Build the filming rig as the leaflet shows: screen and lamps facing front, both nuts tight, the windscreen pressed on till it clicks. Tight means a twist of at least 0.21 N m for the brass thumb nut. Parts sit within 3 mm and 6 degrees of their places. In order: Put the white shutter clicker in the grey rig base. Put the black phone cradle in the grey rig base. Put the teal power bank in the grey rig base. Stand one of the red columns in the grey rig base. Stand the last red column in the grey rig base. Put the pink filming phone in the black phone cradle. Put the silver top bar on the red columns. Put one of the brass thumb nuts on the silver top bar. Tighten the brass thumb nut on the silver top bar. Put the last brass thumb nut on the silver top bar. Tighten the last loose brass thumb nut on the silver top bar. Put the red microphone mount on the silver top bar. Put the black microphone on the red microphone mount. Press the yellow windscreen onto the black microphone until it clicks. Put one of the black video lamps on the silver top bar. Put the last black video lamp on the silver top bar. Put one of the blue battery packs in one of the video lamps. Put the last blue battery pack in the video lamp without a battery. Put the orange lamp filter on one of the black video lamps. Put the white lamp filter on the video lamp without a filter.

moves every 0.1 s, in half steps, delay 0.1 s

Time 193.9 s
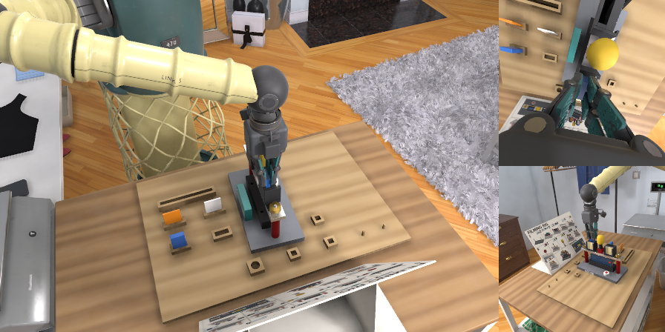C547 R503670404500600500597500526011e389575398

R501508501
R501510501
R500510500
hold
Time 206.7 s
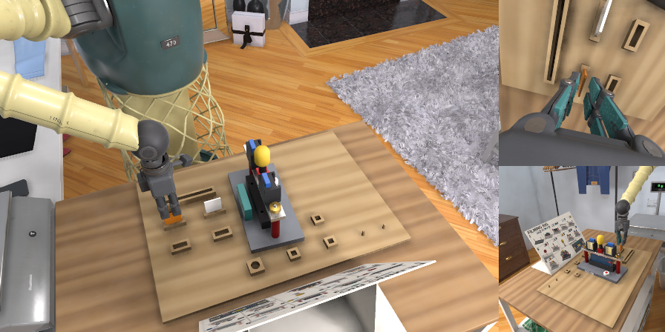C547 R441701405500600500532500405019e342576400

hold
R500502500500500500481
hold
hold
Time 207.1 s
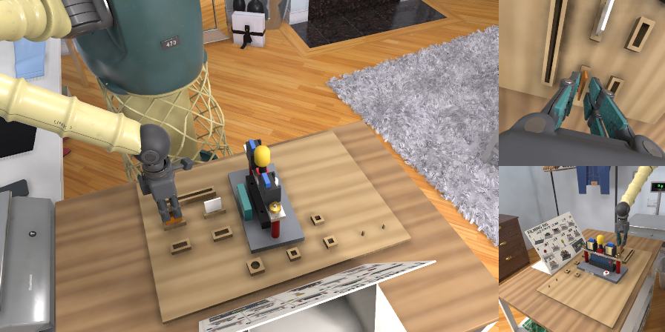C547 R441704405500600500532500405005e343577399

hold
R500496500
R500484500e489500502
R501468501
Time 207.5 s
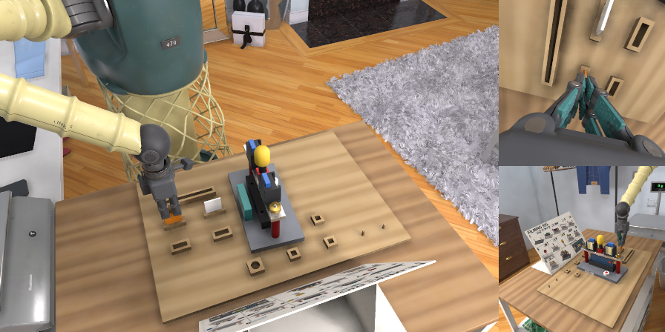C547 R442702405500600500532500405003e342577400

R501450501
R507436505500494500500
R530422516500478500500e502470514
R555414529500460500500e525466510
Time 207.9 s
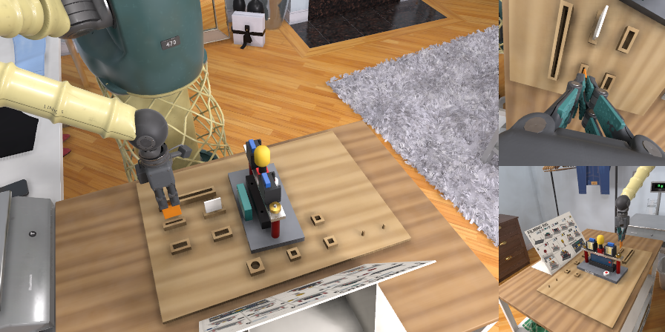C547 R444689407501600500539499408003e340571403

R577412539501446501500e553462506
R590414544501436501500e568462504
R595418547500432500500e572468503
R598422547500430500500e576474502
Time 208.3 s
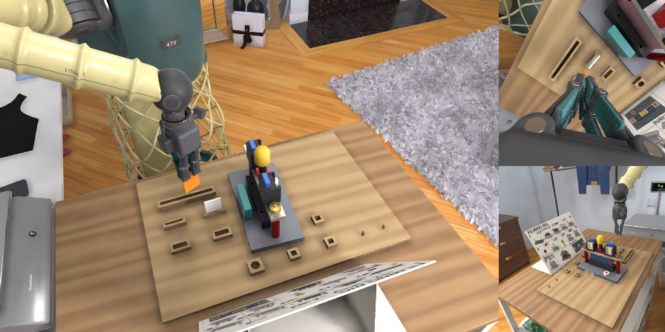C547 R459673414500600500571500429003e349564404

R599428548501428499500e582480502
R602432548501428499500e583484503
R605438551501426499500e591490502
R605448551500424500500e595498501
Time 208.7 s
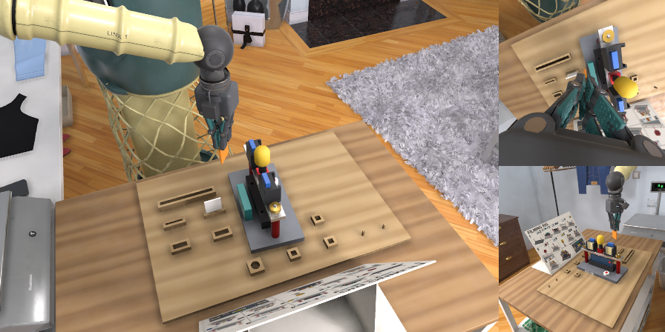C547 R484656426500600500598500482003e372559405

R596470548500430500500e592508501
R580498541501442499500
R547522523501464499500
R518536508500486497500
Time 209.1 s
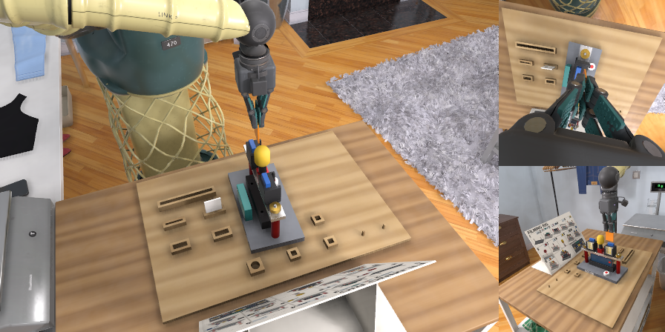C547 R500653434500600500597500523003e386560405

R501528501
hold
R500500500500500500500
hold
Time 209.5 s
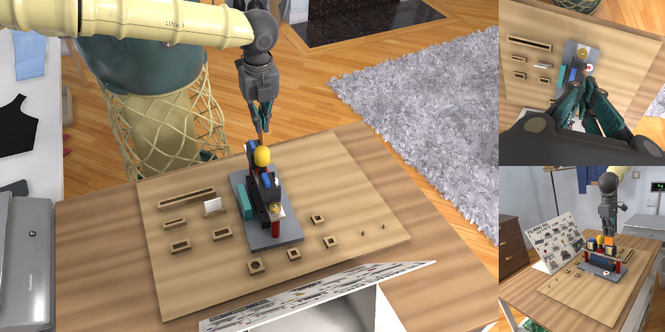C547 R501657435501600500597499526003e390562404

hold
R500504500
R500508500499502501500
R500510500
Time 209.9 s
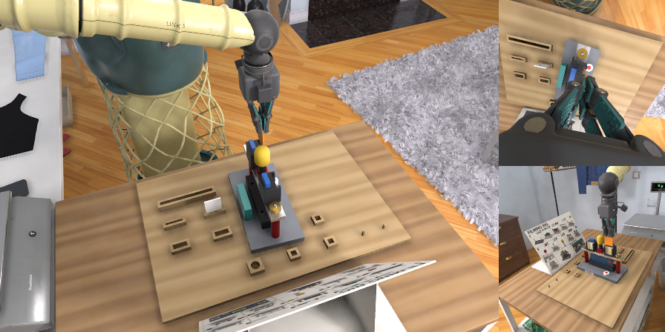C547 R501658434500600500597500525003e390562404

R500510500
R500510500
R500508500
R500508500e499512493
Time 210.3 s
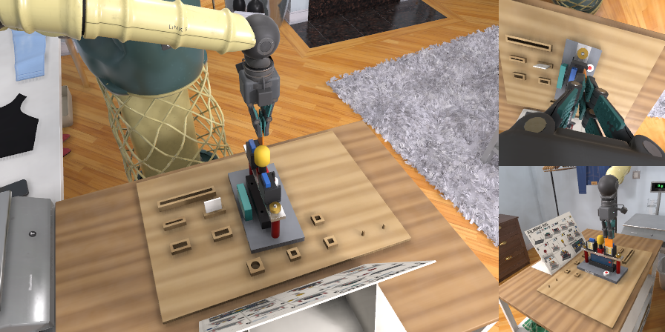C547 R501660434500600500597500525003e391563404

R500510500e499512493
R500510500
R500510500
R501510501
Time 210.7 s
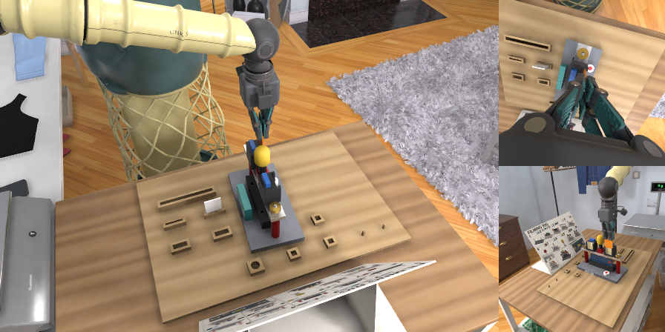C547 R501662434500600500597500525003e391565403

R500510500
R500510500
R500510500
R500510500
